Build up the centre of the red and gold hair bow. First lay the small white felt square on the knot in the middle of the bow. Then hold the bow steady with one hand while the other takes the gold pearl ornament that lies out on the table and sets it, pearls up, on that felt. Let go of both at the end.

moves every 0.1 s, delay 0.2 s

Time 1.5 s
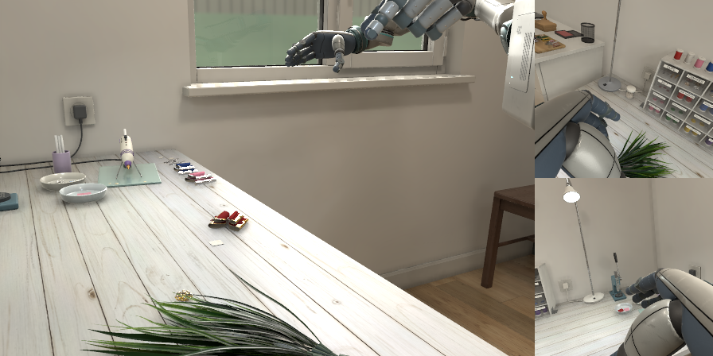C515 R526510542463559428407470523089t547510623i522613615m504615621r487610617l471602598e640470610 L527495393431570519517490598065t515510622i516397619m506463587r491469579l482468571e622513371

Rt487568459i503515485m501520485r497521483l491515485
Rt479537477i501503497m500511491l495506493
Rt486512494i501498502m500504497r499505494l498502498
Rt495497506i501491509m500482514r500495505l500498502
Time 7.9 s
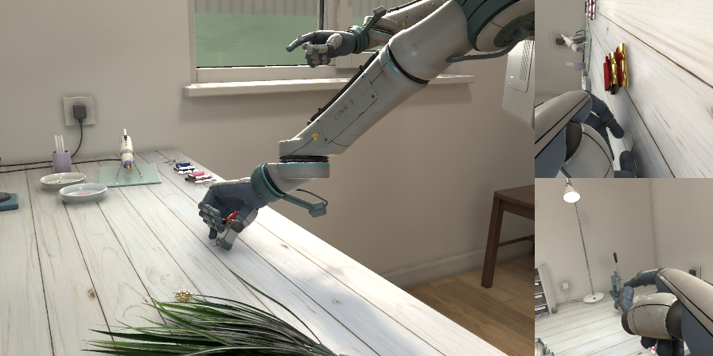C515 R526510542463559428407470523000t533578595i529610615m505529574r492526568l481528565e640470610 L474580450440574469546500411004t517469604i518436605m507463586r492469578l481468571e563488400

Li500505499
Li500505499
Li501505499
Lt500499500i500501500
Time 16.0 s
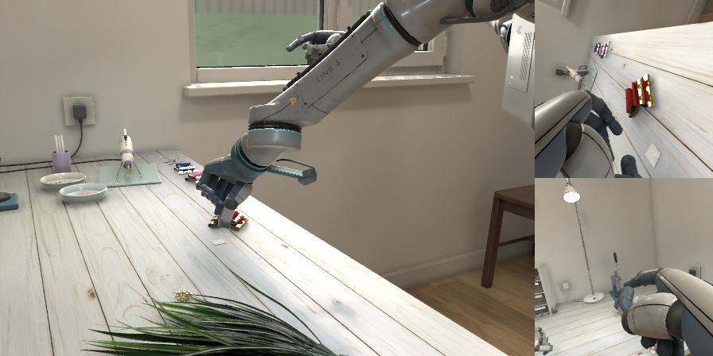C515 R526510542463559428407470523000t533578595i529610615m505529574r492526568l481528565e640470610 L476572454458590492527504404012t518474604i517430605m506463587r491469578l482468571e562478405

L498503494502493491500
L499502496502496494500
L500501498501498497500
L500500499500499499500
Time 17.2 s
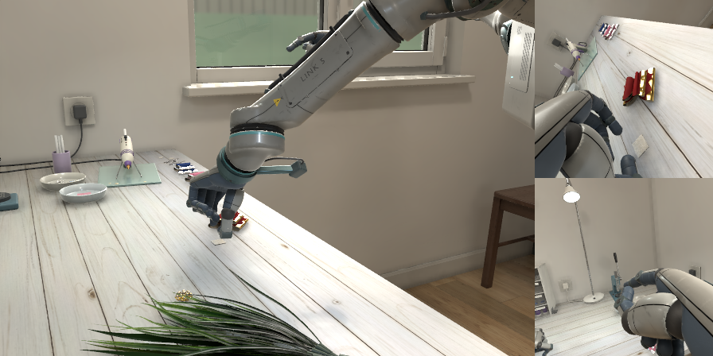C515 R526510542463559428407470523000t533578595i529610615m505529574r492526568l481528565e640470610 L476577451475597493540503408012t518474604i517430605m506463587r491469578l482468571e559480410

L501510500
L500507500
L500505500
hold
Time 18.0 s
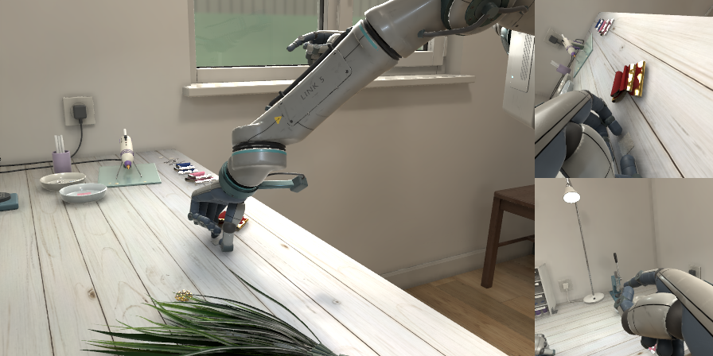C515 R526510542463559428407470523000t533578595i529610615m505529574r492526568l481528565e640470610 L476582452475596493541504409012t517474604i518431604m506463587r491469578l482468571e558483410

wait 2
Lt500499500i499500501
L500503499t500495500i500504500
L500502499
Li500505500
Lt500498500i501505500
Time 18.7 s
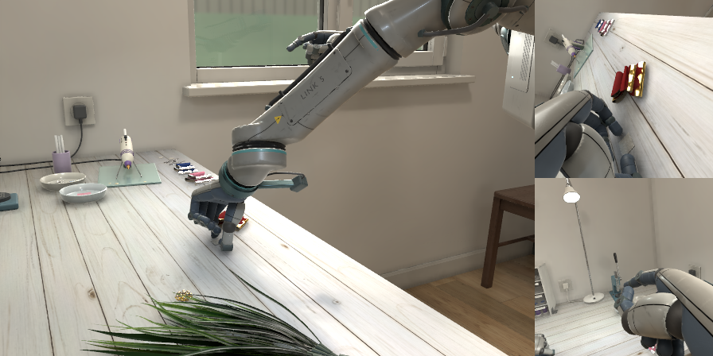C515 R526510542463559428407470523000t533578595i529610615m505529574r492526568l481528565e640470610 L476581452475596493541504409009t517472604i517432605m506464587r491469578l482468571e558483409

Lt500498500
Lt500503500i501505499
L501501500i500505499
Li500505499
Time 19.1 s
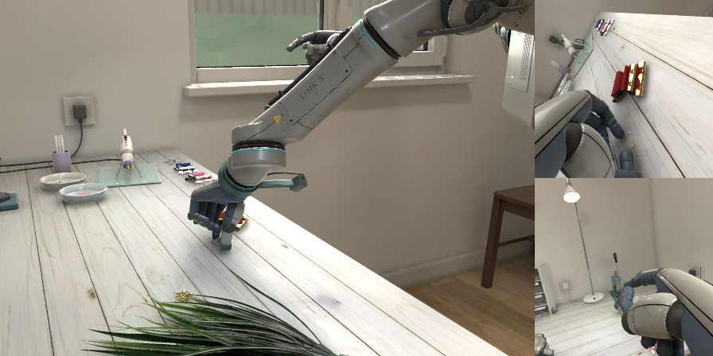C515 R526510542463559428407470523000t533578595i529610615m505529574r492526568l481528565e640470610 L476581452475596493541504409003t517468604i518437605m506464587r491469578l482468571e558483410

L500501500i500504499
Li501504499
Li501504499
Li500500501
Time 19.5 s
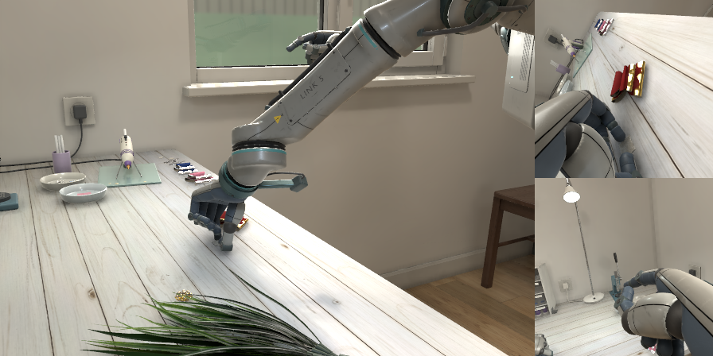C515 R526510542463559428407470523000t533578595i529610615m505529574r492526568l481528565e640470610 L476581452475597493541504409004t517471604i519442604m506464587r491469578l482468571e558483410

Lt500497499i500502499m500501499r500500498l501500499
L500502499t500495498i500503498m501502496r500501496l501501496
Ll502501496
Li501505497m500502496r500501496l502501496
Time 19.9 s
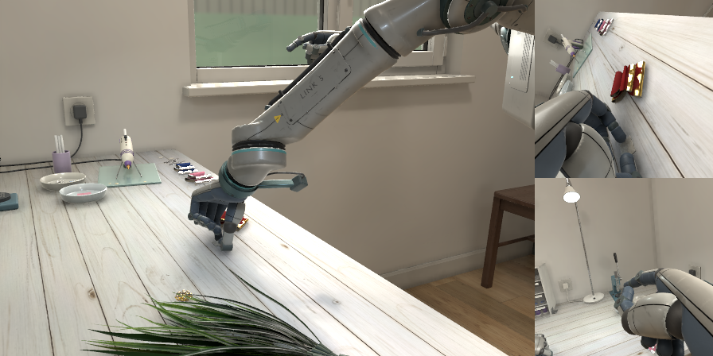C515 R526510542463559428407470523000t533578595i529610615m505529574r492526568l481528565e640470610 L476581452475597493541504409002t517471604i519442604m506464586r491469577l482468569e558483410

Lt501497499m500502496r500501496l502500496
Lt501497500i501504498m500502496r500501496l501501496
L500500500m500501496r500501496l501500497
L500499500t500498501i500503499m500501496r500501496l501500497
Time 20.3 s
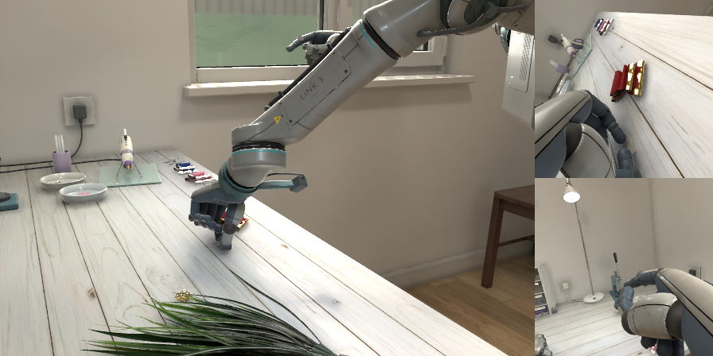C515 R526510542463559428407470523000t533578595i529610615m505529574r492526568l481528565e640470610 L476582452475597493541503409000t517467602i520446602m507467581r491470574l483469564e558483410

L500496500t500498500i500503499m500501496r500501496
L500493501500502500500t500497500m500501496r500501496l500500498
L500492501500505500500i500502499m500500497r500500496
L500495501t500497500
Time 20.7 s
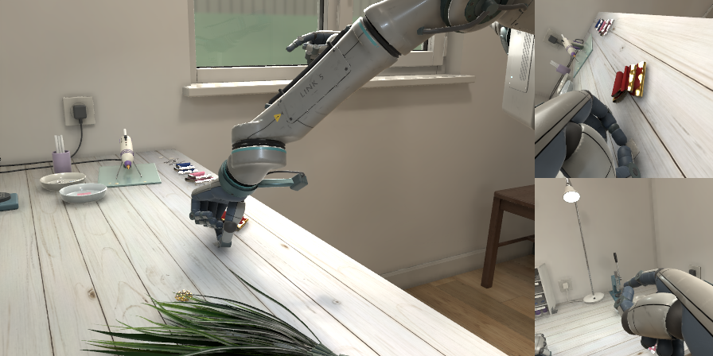C515 R526510542463559428407470523000t533578595i529610615m505529574r492526568l481528565e640470610 L476580452475597493540503408000t518464602i520449601m507468576r492471570l484469560e559482410

Lm500499498
Lt500497499r500500497
L500500500500499499500t500499499i500501500r500500498
L500500499501498498500t500503501i499494502m500499503r500499502l500499504
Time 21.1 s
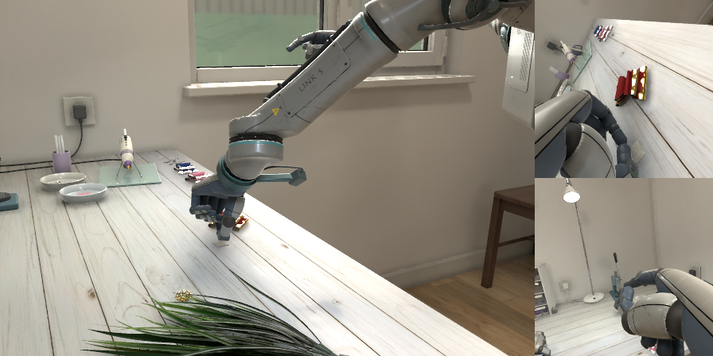C515 R526510542463559428407470523000t533578595i529610615m505529574r492526568l481528565e640470610 L476579452475597494536503407000t518461603i520449601m507467573r492471567l483470559e559481410

L501500498501497496500t499510502i498486504m500498511r500498506l500500505
L501500497501496494500t499512501i497482504m500498508r500499506l499498510
L501500497502495494500t500509501r500499503
L501501498502494494500t500506501m499499503r499499503
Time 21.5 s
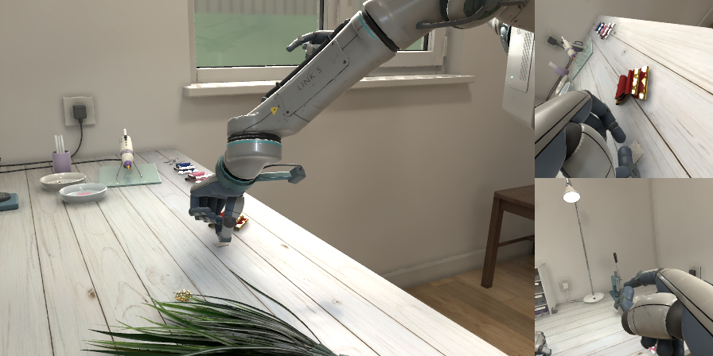C515 R526510542463559428407470523000t533578595i529610615m505529574r492526568l481528565e640470610 L477579451481598494541502409002t517469604i518437604m507466581r492470572l482469564e558481411

L501501497502495494500t501502500m499499503r499499503l500499504
L501501497502495494500r499499503l501500502
L501502497502495494500t500500499m500499503
L501503498501496495500r500500501l501500501
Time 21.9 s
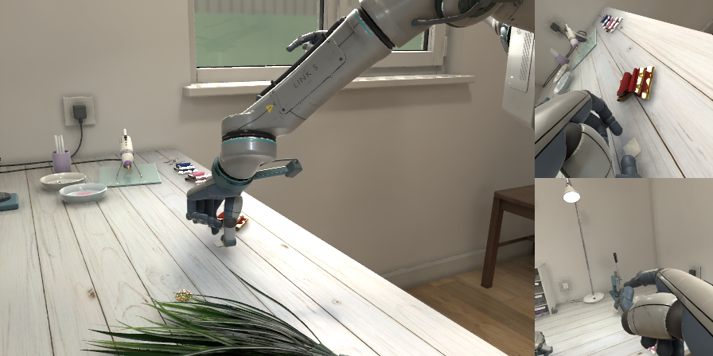C515 R526510542463559428407470523000t533578595i529610615m505529574r492526568l481528565e640470610 L478579450490599496548501412012t518474604i517431605m506465584r491469577l481468570e557481413

L501502499501498497500m500499502
L500502500
hold
Lm500500501
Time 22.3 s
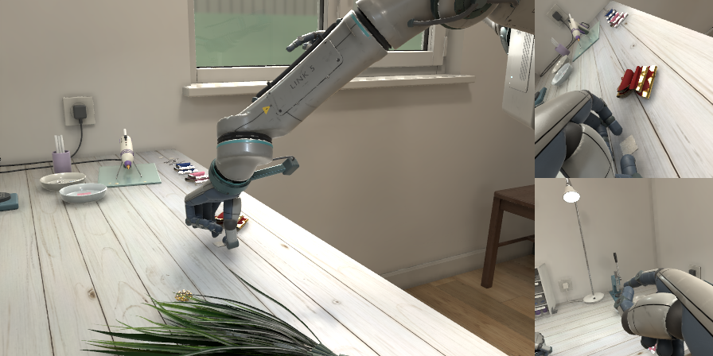C515 R526510542463559428407470523000t533578595i529610615m505529574r492526568l481528565e640470610 L478580450495600497551500414012t517474604i517430605m506464586r491469578l481468571e557482414

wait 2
L501501500499500500500
L501503500497500502500
L501503500496500503500
L500502500
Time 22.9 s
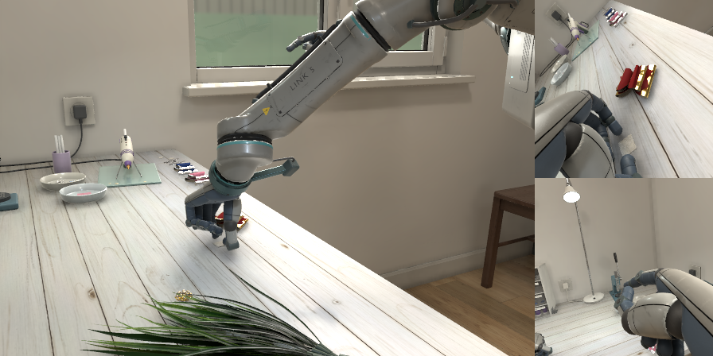C515 R526510542463559428407470523000t533578595i529610615m505529574r492526568l481528565e640470610 L478581449495600496551499414012t517474604i517430605m506464587r491469578l481468571e557482414

L500502500499500501500
hold
hold
hold
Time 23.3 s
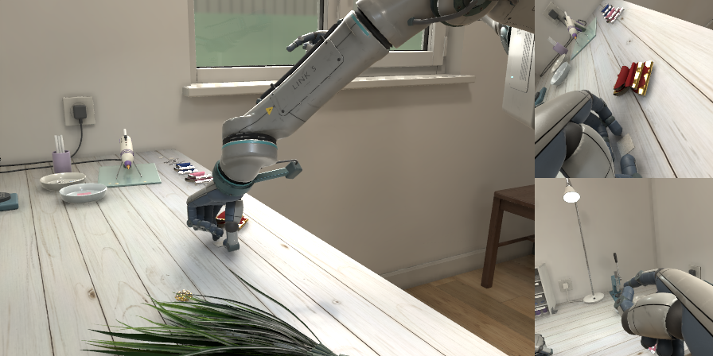C515 R526510542463559428407470523000t533578595i529610615m505529574r492526568l481528565e640470610 L478581450492599493551498414012t517474604i517431605m506464587r491469578l481468571e557481414

hold
hold
hold
L500502499501501500500
L500502499502501501500
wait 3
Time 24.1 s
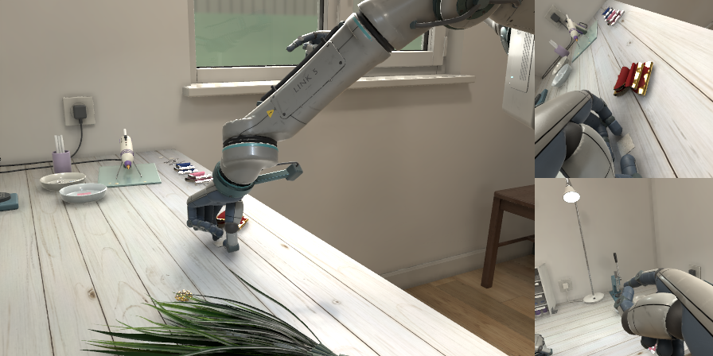C515 R526510542463559428407470523000t533578595i529610615m505529574r492526568l481528565e640470610 L478581449491599495551501414012t517474604i517431605m506464587r491469578l481468571e557482413

hold
Li500499501
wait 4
L500501500501500500500
hold
Lt500495500i500505500
hold
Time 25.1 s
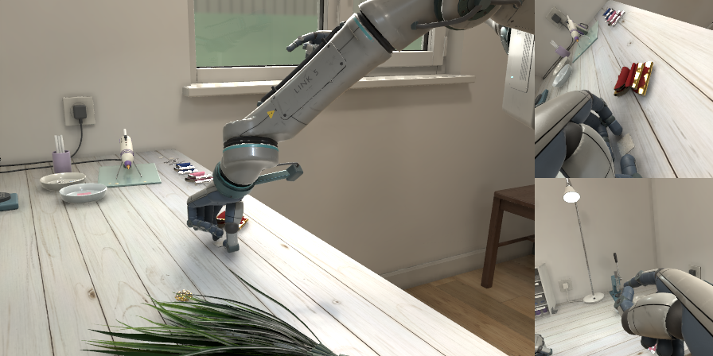C515 R526510542463559428407470523000t533578595i529610615m505529574r492526568l481528565e640470610 L478581449490599496551502414012t517474604i518430605m506464587r491469578l481468571e557482412

hold
Li501505499
Lt500499500i501505499
Lt500499500i501505499
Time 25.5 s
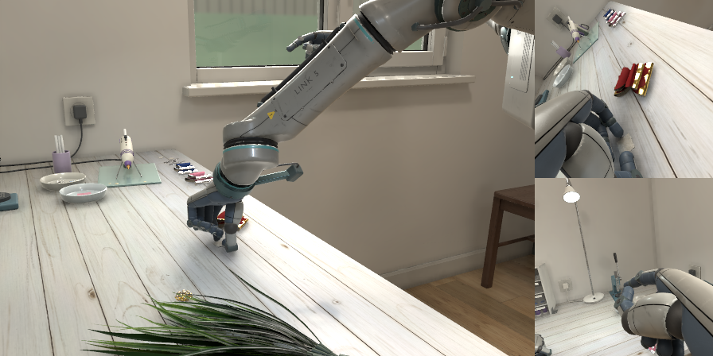C515 R526510542463559428407470523000t533578595i529610615m505529574r492526568l481528565e640470610 L478581450490599496551502414006t517470604i518434605m506464587r491469578l481468571e557482412

L500501500t500498500i500505499
Lt500497500i500504499
Lt500496500i500504499
Lt500496500i500499500
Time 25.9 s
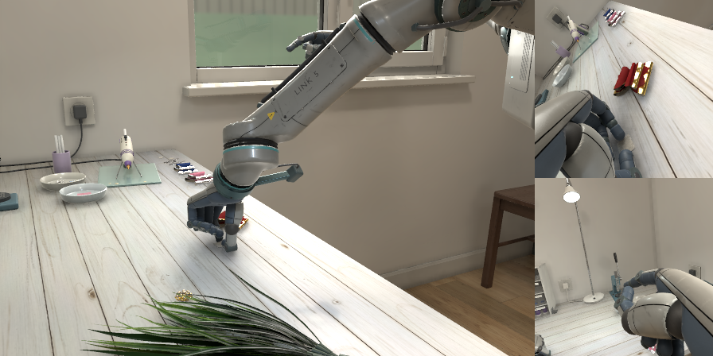C515 R526510542463559428407470523000t533578595i529610615m505529574r492526568l481528565e640470610 L478582449491599496551502414001t517468604i519440604m506464587r491469578l481468571e557482412

Lt500496500
L500501500t500497500
L500501500t500497500
Lt500501500i500502499m500500499r500500499l501500499
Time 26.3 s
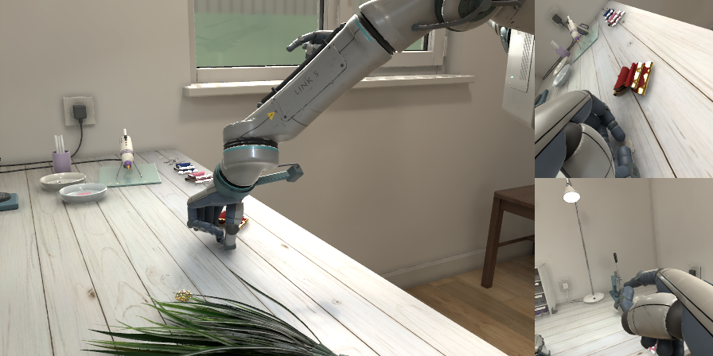C515 R526510542463559428407470523000t533578595i529610615m505529574r492526568l481528565e640470610 L478582449491599496551501414000t517463603i519441604m506464587r491469578l481468571e557482412

Lt501500499i501504498m500502496r500501496l501500497
Ll502501496
Lm500502496r500501496l502501496
Lt500499500i500502500m500502496r500501496l502501496
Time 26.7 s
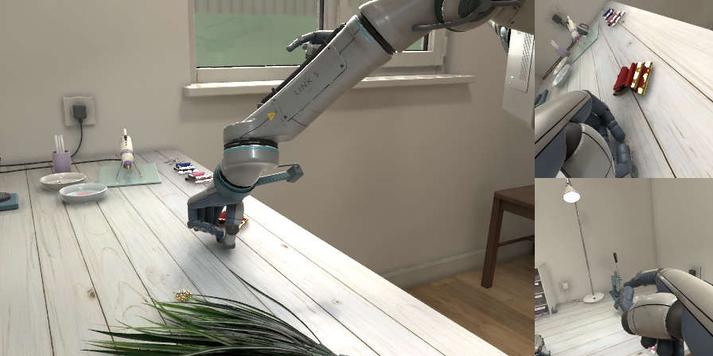C515 R526510542463559428407470523000t533578595i529610615m505529574r492526568l481528565e640470610 L478582449491599496551501414000t518461602i519443603m506465585r491469576l482468569e557482412

L500501500t500498500m500502496r500501496l501500497
Li500502500m500501496r500501496l501500497
Lt500498500m500500497r500501496
L500502500i500502499m500500497r500500496l501500498
